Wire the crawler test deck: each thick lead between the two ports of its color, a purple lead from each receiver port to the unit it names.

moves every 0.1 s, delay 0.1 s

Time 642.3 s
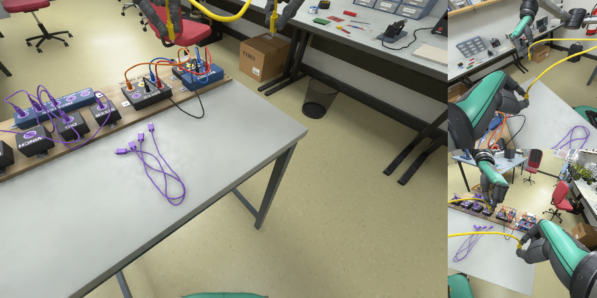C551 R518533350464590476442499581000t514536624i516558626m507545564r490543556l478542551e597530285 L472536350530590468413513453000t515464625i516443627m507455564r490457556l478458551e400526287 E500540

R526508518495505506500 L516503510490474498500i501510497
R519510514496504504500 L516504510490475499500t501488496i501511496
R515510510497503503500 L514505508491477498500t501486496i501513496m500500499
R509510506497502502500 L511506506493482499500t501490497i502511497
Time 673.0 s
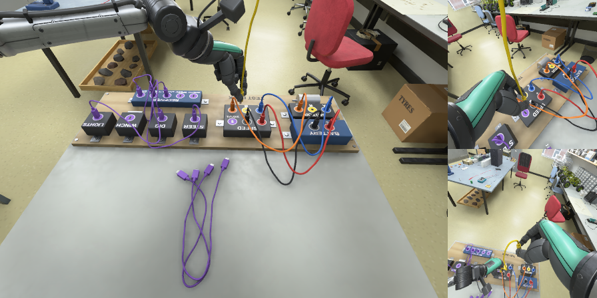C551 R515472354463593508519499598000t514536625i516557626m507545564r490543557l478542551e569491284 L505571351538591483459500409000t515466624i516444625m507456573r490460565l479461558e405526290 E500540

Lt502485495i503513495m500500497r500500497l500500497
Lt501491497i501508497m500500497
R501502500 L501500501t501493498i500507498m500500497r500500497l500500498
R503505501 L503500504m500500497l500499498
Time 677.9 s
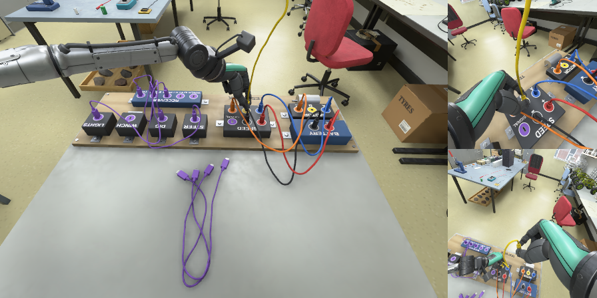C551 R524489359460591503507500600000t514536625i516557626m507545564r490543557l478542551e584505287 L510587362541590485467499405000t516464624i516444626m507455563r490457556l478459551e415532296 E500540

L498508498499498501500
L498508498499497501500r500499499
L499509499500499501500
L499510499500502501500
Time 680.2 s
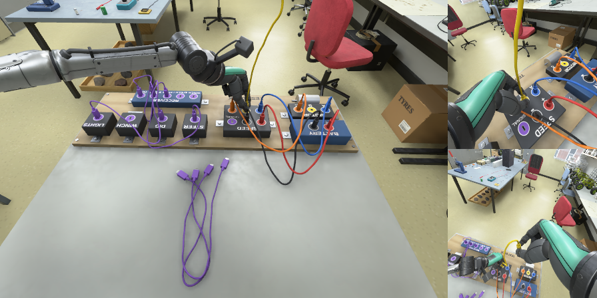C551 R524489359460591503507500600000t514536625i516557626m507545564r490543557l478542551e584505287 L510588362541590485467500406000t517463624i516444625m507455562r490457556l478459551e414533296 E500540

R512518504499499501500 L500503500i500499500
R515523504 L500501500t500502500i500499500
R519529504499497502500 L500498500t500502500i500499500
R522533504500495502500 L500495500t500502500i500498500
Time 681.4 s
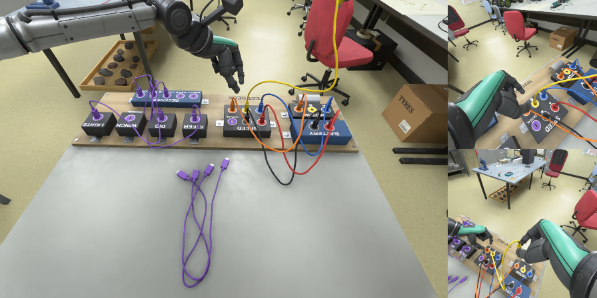C551 R549528364450586488482503598000t514536625i516557626m507545564r490543557l478542551e605531278 L503571364540590484467498406013t516472624i515433625m506457571r490459564l478460557e410526293 E500540

R514551503498490505500t501512497i502488496 L462468486m500500502r500501501e470489481
R508551502499490504500t502514495i502487495 L460475483m500499502r500501501e468493478
R505553501499491504500t502516495i502485495 L464481483r500501501l501500501
R504553501499493503500t503517494i503483493l500500499 L470486485
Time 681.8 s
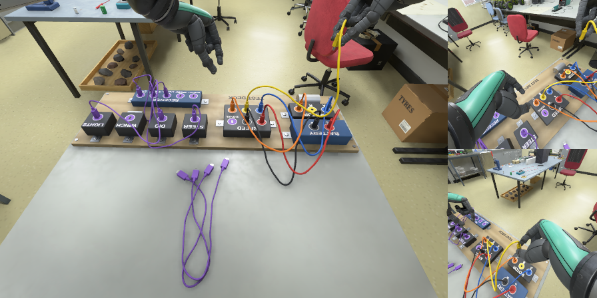C551 R555548365446581479468504595000t514536625i516557626m507545563r490543556l478542551e607540275 L488557359541590485468499405012t515472624i515433625m506457573r490459565l478460559e399521286 E500540

R503551500499496502500t503518494i504481493e501516495 L479490489
R503548500500498501500t503519493i504480492 L486493493l500501501
R502543500t503517494i502483493 L493496496
R501538500t504512496i496488495
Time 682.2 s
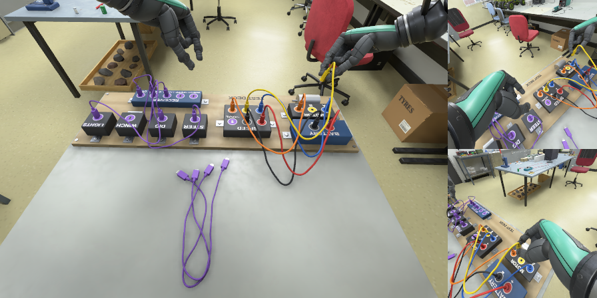C551 R556568365445579474462503592000t513537624i522556626m507545563r490543556l478542551e607547274 L479553355540590485467499405013t515472624i515433625m506456574r490460566l479461559e392521279 E500540

R500530500t508507498i494491496
R500524500t510507498l500500501
R500516499t508509498i500490497m500500501
R500510499t503511497i501491497
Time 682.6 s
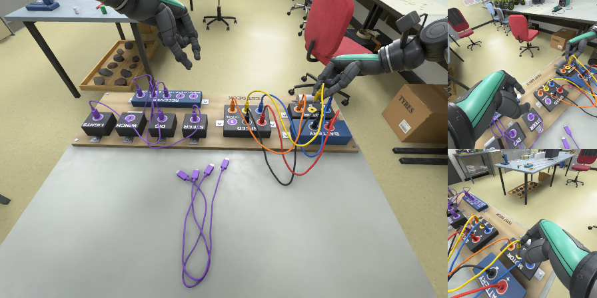C551 R556582365444579474461503592000t515535625i516557626m507545563r490543556l478542551e607552272 L478552354540590484467498406013t515472624i515433625m506456574r490460566l479461560e391521279 E500540

R500505499
hold
Rt499510497r500500501l501500500
hold
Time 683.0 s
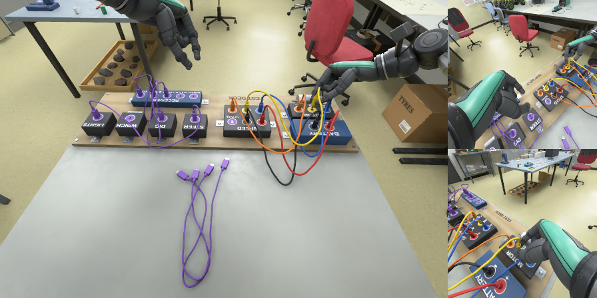C551 R556585365444579474462503592000t517536625i516557626m507545564r490543556l478542551e607553272 L478552354540590484467498406013t515472624i515433625m506456574r490460566l479461560e391521279 E500540

hold
R501500500502500500500
R502500500504500500500
R502501499506500500500
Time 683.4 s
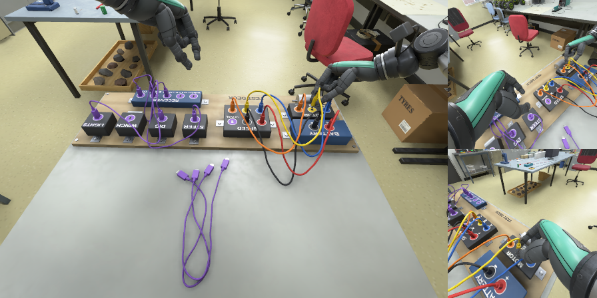C551 R556585365445579475462502592000t515536625i516557626m507545564r490543557l478542551e607553272 L478553354540590484467498406013t515472624i515433625m506456574r490460566l479461560e391521279 E500540

R502502499506500499500
R502504499504500499500
R501504500
R501505500t501511497i502489497
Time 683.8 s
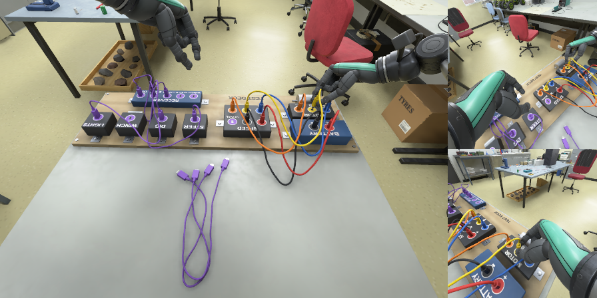C551 R557585365445581480462496592000t515536625i516557626m507545564r490543557l478542551e609554269 L478553354540590484467498406013t515472624i515433625m506456574r490460566l479461560e391521279 E500540

R500505500t500513496i502487496r500500499
Rt501515495i503486495m500500499
Rt501517495i503483494
Rt501518494i503482493
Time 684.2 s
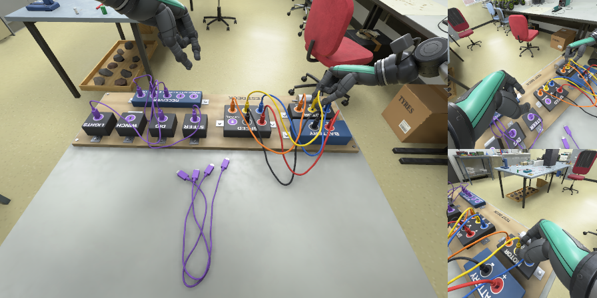C551 R557587365445582481462496592000t516536625i516557626m507545563r490543556l478542551e609554269 L478553354540590484467498406013t515472624i515433625m506456574r490460566l479461560e391521279 E500540

Rt501520493i503480492
hold
R500502501500497501500t501521492i501479491
R500503501500494501500
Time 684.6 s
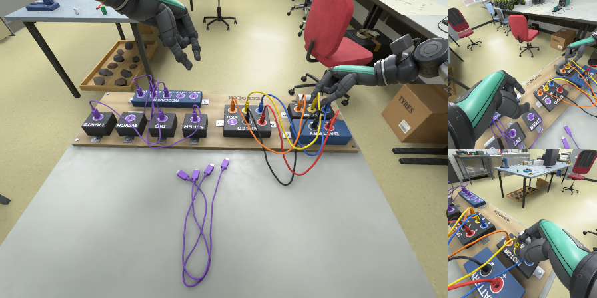C551 R557587365445582481462496592000t516537625i523556627m507545563r490543556l478542551e609554269 L478553354540590484467498406013t515472624i515433625m506456574r490460566l479461560e391521279 E500540

R499504501500497500500
R501506500500506500500
R502506499
R502507499500498500500
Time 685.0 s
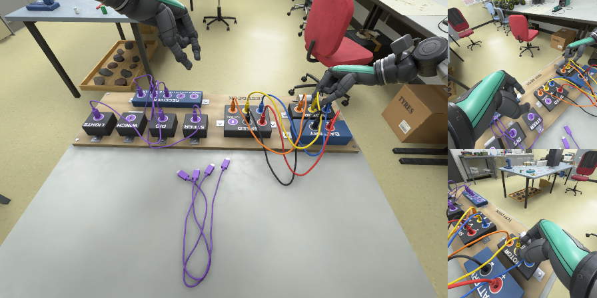C551 R557587365445581481461495592000t516536625i516556626m507545563r490543556l478542551e609555270 L479553354540590484467498406013t515472624i515433625m506456574r490460566l479461560e392521279 E500540

R501507500499494500500
R500508500499498500500
R501508499499502500500e504498496
hold
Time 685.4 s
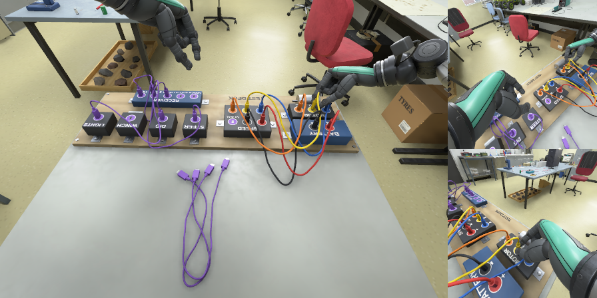C551 R557588365445581480459495591000t517537625i516556626m507545563r490543556l478542551e608555270 L479553354540590484467498406013t515472624i515433625m506456574r490460566l479461560e392521279 E500540

hold
hold
hold
R500507499t501526489i505474488
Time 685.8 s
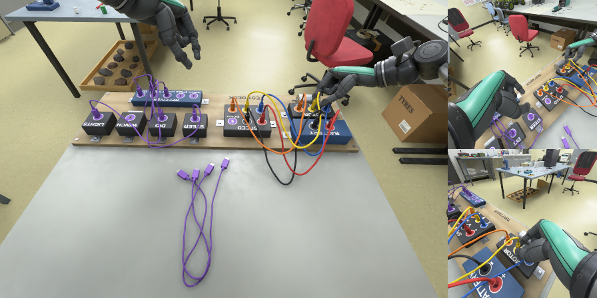C551 R557587365445581481461495592000t517537625i516556626m507545563r490543556l478542551e609554269 L479552354540590484467498406013t515472624i515433625m506456574r490460566l479461560e391521279 E500540

R500508499t501528488i505473487
R500510499
R500511499
R500511499
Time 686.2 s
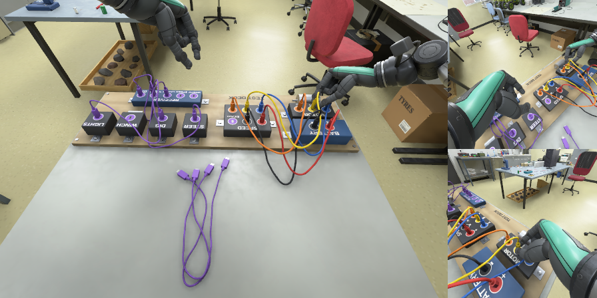C551 R557588365445581481461495592000t517537625i516556626m507545563r490543556l478542551e609554269 L479552354540590484467498406013t515472624i515433625m506456574r490460566l479461560e391521280 E500540

R500512499
R500512499
R500512499
hold
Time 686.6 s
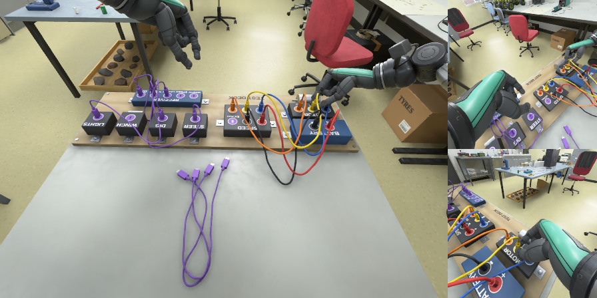C551 R557589365445581481461495592000t517537625i516556626m507545563r490543556l478542551e609555269 L479552354540590484467498406013t515472624i515433625m506456574r490460566l479461560e392521280 E500540

hold
R500507500499500499500t501527488
R500503500t500519492i503481492m500500502r500499502l500500501
R500501500t499503497i501497497m499499504r500497504l501498505
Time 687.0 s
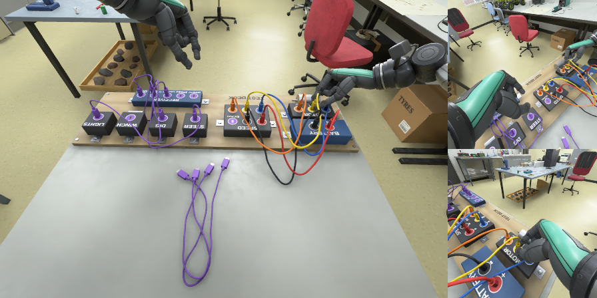C551 R557589365445581481461495592000t517537625i516556626m507545563r490543556l478542551e609555270 L479552354540590484467498406013t515472624i515433625m506456574r490460566l479461560e392521280 E500540

R500500500t498492499i499509499m499497508r500498508 L502500501
R501498500t498490500i499511500m500499508r500499507l501498506 L507499500
R501496500t498490500i499511500m500500506 L515498498502502501500
R504491501t498492500i499505500m500501503r500500502l500500502 L525497496507506502500
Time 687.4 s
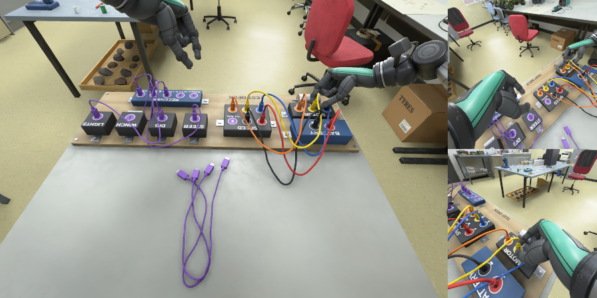C551 R557588365445582481461496592006t516531624i516562625m506543570r490540563l479539557e609554269 L479552354540590484467498406013t515472624i515433625m506456574r490460566l479461560e392521279 E500540

R506484503i500501500m500500502r500500501l500500501 L533496494512511504500
R510474505t500499500i500499500r500500501l500500501 L535496493517516506500e513494509
R513466506t501502500 L534496493521519508500e514493509
R518456507t501503500i500499500 L531497494523521508500
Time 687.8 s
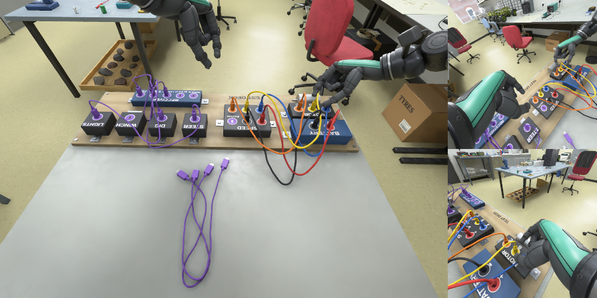C551 R559582366445581481461496592016t514524624i515567625m506543574r490540566l479539559e609552270 L491551353534594492455509411013t515472624i515433625m506456574r490460566l479461560e396519283 E500540

R519450507502499498500t500503500 L529498493523521508500
R514454503510495491500 L527499494523521508500
R507464498518490483500 L527500493523521508500
R502474494523488478500 L527501493523521508500
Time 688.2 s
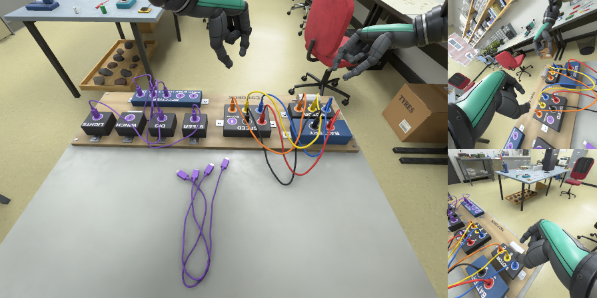C551 R566565369449585484459493591013t515527624i515567625m507543574r490540566l479539559e608546273 L502550351523596515430527434013t515472624i515433625m506456574r490460566l479461560e401518286 E500540

R499479492524488477500e512489485 L528501493523521508500e511499507
R499484490524488477500e514491481 L527502494524521508500e512498506
R500485488523488478500e514492479 L527503494524521508500
R501489485523488478500 L526506494523521509500
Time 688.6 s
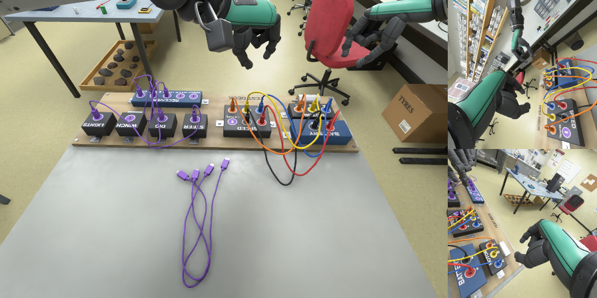C551 R568556367478597508440480578013t515527624i515567625m507543574r490540566l479539559e612542268 L513551350520590539411534468013t515472624i515433625m506456574r490460566l479461560e405519289 E500540

R501491484523487478500 L525506494523521509500
R502496482523487478500 L525507494523522508500
R504498481523488478500 L526507494523522508500
R505501481524488478500 L528508494522521508500
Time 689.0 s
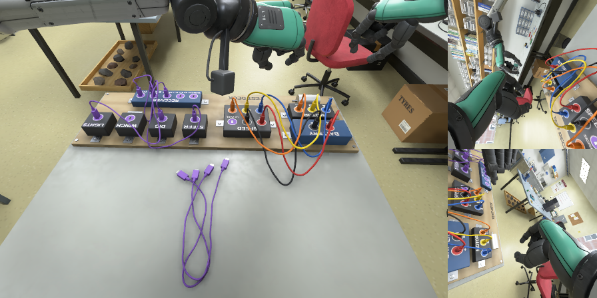C551 R570553362503592538422478559013t515527624i515567625m507543574r490540566l479539559e618540257 L524552348524577560404526506013t515472624i515433625m506456574r490460566l479461560e410519292 E500540

R505502481523487478500 L531508494522520508500
R506505479522488478500 L531508495517516506500
R507505478521489480500 L529508495512511504500e522500507
R507505480515492486500 L523506496507506502500
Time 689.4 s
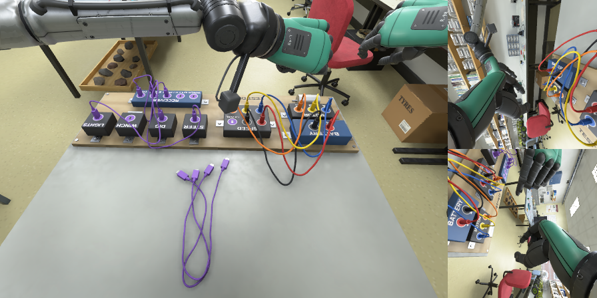C551 R573553355519571568409488539013t515527624i515567625m507543574r490540566l479539559e624535241 L536555347535561572407510537013t515472624i515433625m506456574r490460566l479461560e418521295 E500540

R506503484508495493500 L516503497
R504502491 L508501499
L502500500500500500500
hold
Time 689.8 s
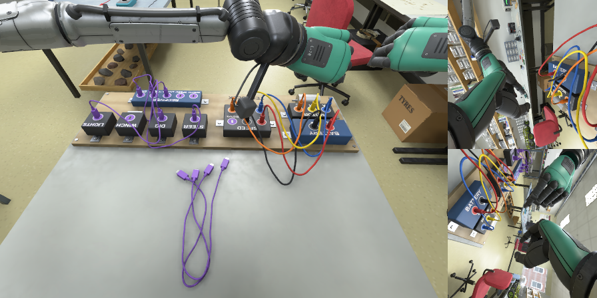C551 R575553349522557579405495530013t515527624i515567625m507543574r490540566l479539559e625529230 L543557346537557573409505542013t515472624i515433625m506456574r490460566l479461560e424521297 E500540

hold
R500499500
B499502500
L500500500 B496508500
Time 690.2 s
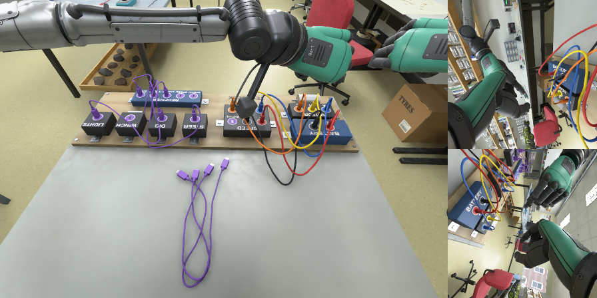C551 R575553349522557579405495530013t515527624i515567625m507543574r490540566l479539559e625529229 L543556346537557573409505542013t515472624i515433625m506456574r490460566l479461560e424521297 E500540

B492516500
B487526500
B482534501
B478541501
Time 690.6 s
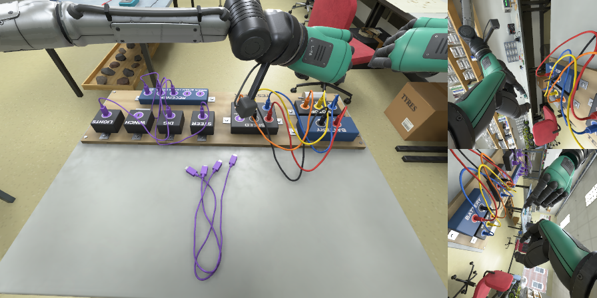C551 R575554349522558579405495530013t515527624i515567625m507543574r490540566l479539559e626529230 L543557346537557573409505542013t515472624i515433625m506456574r490460566l479461560e425521298 E500540

B476546501
B475551501
B473553501
B472554501
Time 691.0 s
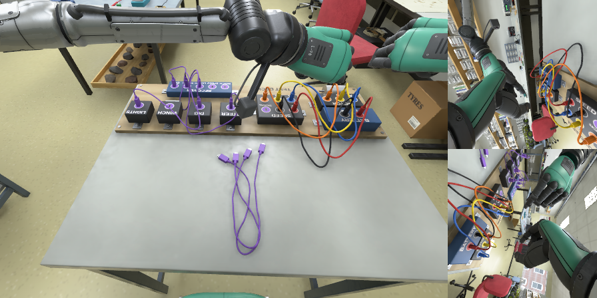C551 R575554349522557579405495530013t515527624i515567625m507543574r490540566l479539559e627529231 L543557346537557573409505542013t515472624i515433625m506456574r490460566l479461560e427521298 E500540

B473553501
B474551501
B476546501
B479540501
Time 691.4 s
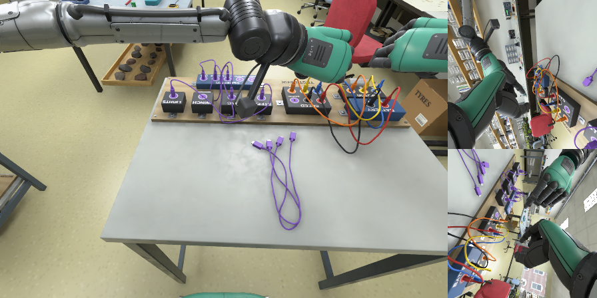C551 R575553349522557579405495530013t515527624i515567625m507543574r490540566l479539559e628529231 L543556346538557573409505542013t515472624i515433625m506456574r490460566l479461560e427521299 E500540

B483533501
B487526500
B491517500
B496508500
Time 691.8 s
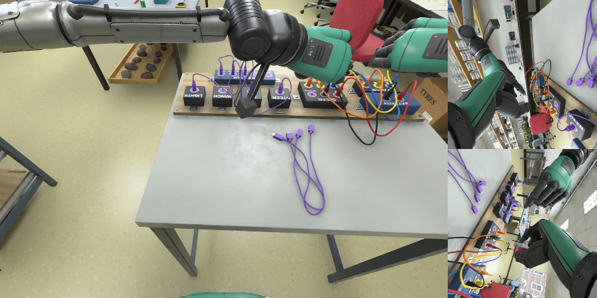C551 R576553349522557579405495530013t515527624i515567625m507543574r490540566l479539559e626529230 L543556346538557573409505542013t515472624i515433625m506456574r490460566l479461560e426521298 E500540

hold
R503501501500500500500
hold
hold
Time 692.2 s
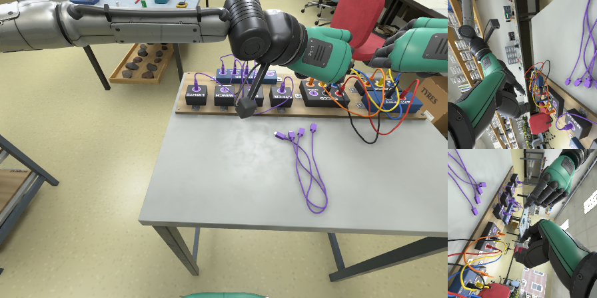C551 R575554349522557579405495530013t515527624i515567625m507543574r490540566l479539559e624529229 L543557346537557573409505542013t515472624i515433625m506456574r490460566l479461560e424521297 E500540

hold
R499503498 L500506499
R500509497 L502514500
R500514496 L503524500
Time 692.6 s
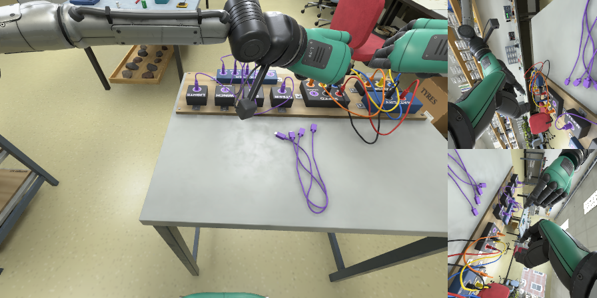C551 R575554349522557579405495530013t515527624i515567625m507543574r490540566l479539559e625529230 L543558346537557573409505542013t515472624i515433625m506456574r490460566l479461560e425521297 E500540

R500517495 L503530501
R499521493 L504539500
R499525492 L505545501
R499526491501499500500 L505548500
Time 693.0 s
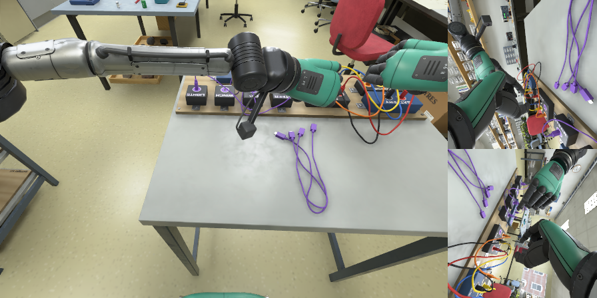C551 R575562347522557579405495530013t515527624i515567625m507543574r490540566l479539559e625528227 L545571346538557573410505542013t515472624i515433625m506456574r490460566l479461560e426528298 E500540

R499525492 L504547500
R500521493 L503540500
R499517494 L501532500
R499513495 L500523500
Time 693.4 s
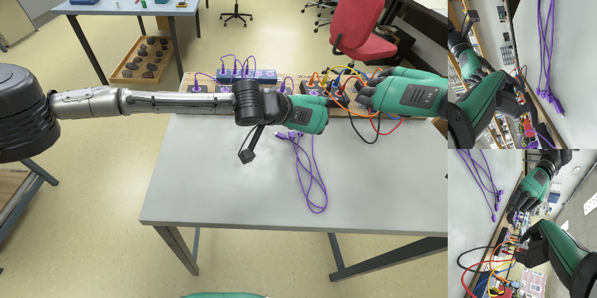C551 R575571344522556580405495529013t515527624i515567625m507543574r490540566l479539559e624527225 L546589346538557573410505542013t515472624i515433625m506456574r490460566l479461560e428542299 E500540

R499509497 L500516500
R500505498
L500502500
hold
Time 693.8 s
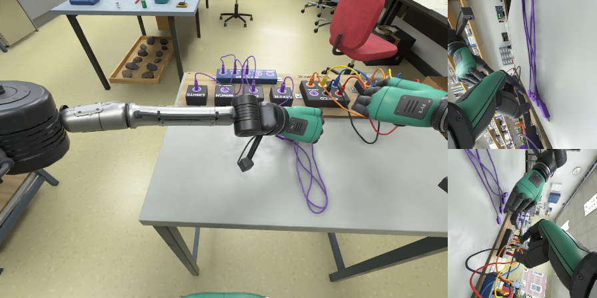C551 R575574342522556580405495529013t515527624i515567625m507543574r490540566l479539559e624527225 L546595346538557573410505542013t515472624i515433625m506456574r490460566l479461560e429547298 E500540

hold
L502503503t500499500i500502500
L504506506501501500500t501494499i501507499m500500499r500500499l500499499
L505509508t500499500i500502500m500501500r500500501
L504509507t501494499i501506499m500500499r500500499
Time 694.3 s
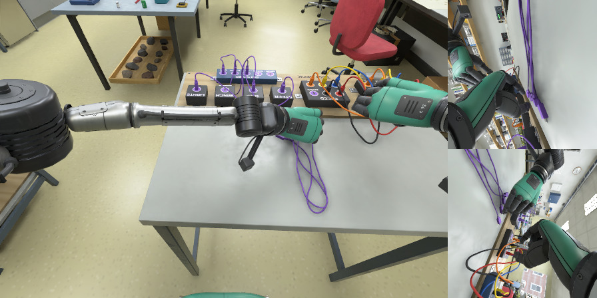C551 R575574342522556580405495529013t515527624i515567625m507543574r490540566l479539559e625527225 L547596347538556573410505543008t515470624i516437625m506456574r490460565l478461559e431547298 E500540

L501509501t499502501i499498501m500500501r500500501l501500500
L497507495
L495504492
L496502494t500501500i500499500
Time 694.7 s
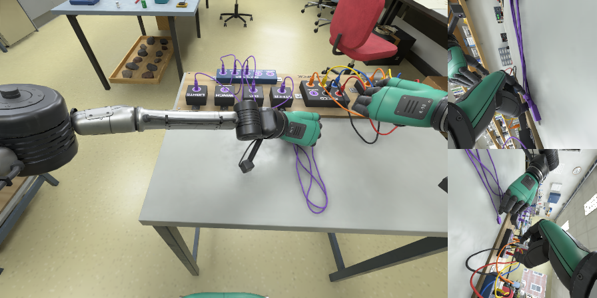C551 R575574342522556580405495529013t515527624i515567625m507543574r490540566l479539559e624526225 L547600347538556573410505543009t515470624i515436626m506457574r490460566l479461559e432548298 E500540

L499502497t501501500
L500503500
L501505501
L500506501t502500500
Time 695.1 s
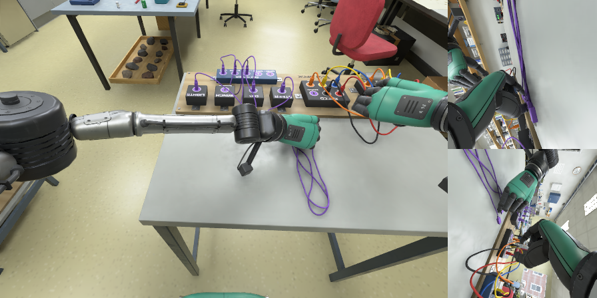C551 R575574342522556580405495529013t515527624i515567625m507543574r490540566l479539559e624527225 L547600347538556573410505543010t513471624i515436626m506456574r490460566l479461559e431550298 E500540

Lt503500500i500499500
hold
Lt504500500
Li500499500
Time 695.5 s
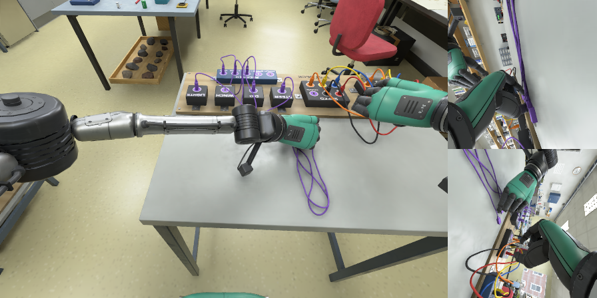C551 R575574343522556580405495529013t515527624i515567625m507543574r490540566l479539559e625527225 L547600347539556574410505543010t513471624i515436625m506456575r490460566l479461559e431551298 E500540

Lt505500500
Lt503495500i501505500
Lt502496500
Lt502495500
Lt502495500i501507499
hold
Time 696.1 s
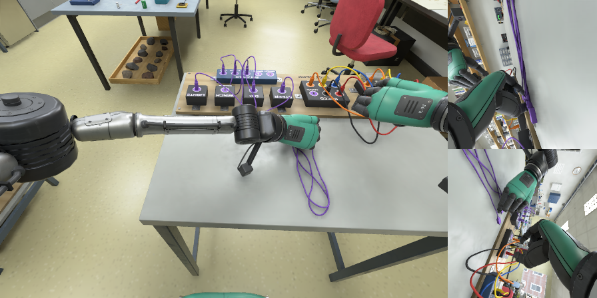C551 R575574343522556580405495529013t515527624i515567625m507543574r490540566l479539559e625527225 L547600347539556573410505544007t513469624i515437626m506456575r490460566l479461559e431551298 E500540

Lt502495500i501508499
Lt502495500
Lt502495500i501508499
Lt502498499i501506498
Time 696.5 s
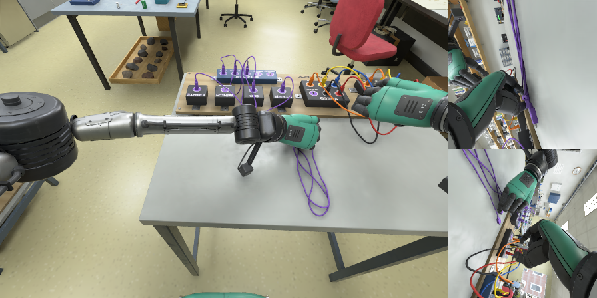C551 R575574343522556580405495529013t515527624i515567625m507543574r490540566l479539559e625527225 L547600347539556573410505544003t513466625i515439627m506456575r490460566l479461559e431551298 E500540

Lt503493498i502511497m500500499r500500499
Lt504488496i503516495m500500497r500500497l500500497
Lt503485495i503519493
Lm500500497r500500497
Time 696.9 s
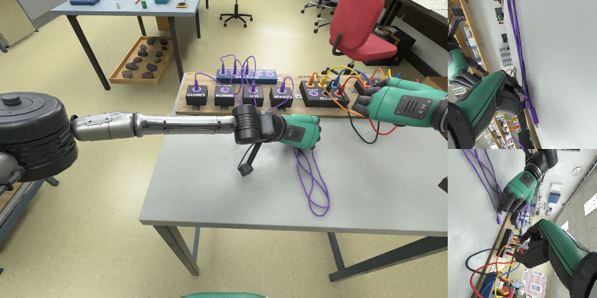C551 R575574343522556580405495529013t515527624i515567625m507543574r490540566l479539559e625527225 L547600347539555573410506544001t513465624i515440627m506456573r490460565l479461559e431551298 E500540

Lm500500497r500500497l501500498
L498505502t504487496m500500497l501499498
Lm500500497r500500497l500499498
hold
